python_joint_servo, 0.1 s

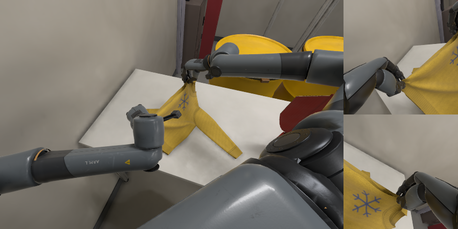R joints 24 94 -43 112 82 -22 6, 575 -375 182, 15 7 -99, 90 41 17, 0, tips 17 43 121, 25 58 125, 6 58 125, -13 52 121. L joints 67 26 -89 119 18 -98 122, 451 -106 179, 18 -15 -97, -97 -17 -16, 0, tips 19 -44 121, 25 -60 125, 6 -58 124, -13 -54 121. Torso joints 714. Base. Head -29 53. Camera 116 -36 660, 53 -29 -80, -48 -88 0
right.servo_j([0.415, 1.647, -0.757, 1.957, 1.432, -0.392, 0.112])
right.gripper.move(0.000)
right.move_thumb(0.017, 0.043, 0.121)
right.move_index(0.025, 0.058, 0.125)
right.move_middle(0.006, 0.058, 0.125)
right.move_ring(-0.013, 0.052, 0.121)
left.servo_j([1.161, 0.451, -1.555, 2.085, 0.317, -1.706, 2.122])
left.gripper.move(0.000)
left.move_thumb(0.019, -0.044, 0.121)
left.move_index(0.025, -0.060, 0.125)
left.move_middle(0.006, -0.058, 0.124)
left.move_ring(-0.013, -0.054, 0.121)
torso.move(0.714)
base.move(0.000, 0.000, 0.000)
head.move(-0.498, 0.920)

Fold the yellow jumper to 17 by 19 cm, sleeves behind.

right.servo_j([0.410, 1.657, -0.754, 1.963, 1.429, -0.382, 0.122])
right.move_thumb(0.020, 0.066, 0.110)
right.move_index(0.024, 0.041, 0.117)
right.move_middle(0.006, 0.049, 0.120)
left.servo_j([1.166, 0.451, -1.553, 2.087, 0.316, -1.707, 2.117])
left.move_thumb(0.021, -0.067, 0.109)
left.move_index(0.024, -0.042, 0.118)
left.move_middle(0.006, -0.051, 0.121)
left.move_ring(-0.013, -0.053, 0.121)
